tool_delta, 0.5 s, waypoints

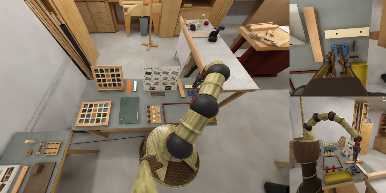R 580 919 651, -1 100 0, 100 1 -1, 17. Base. Camera 1891, 0 87 50, 100 0 0

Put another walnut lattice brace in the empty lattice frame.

R526592540499501515500 B500500500
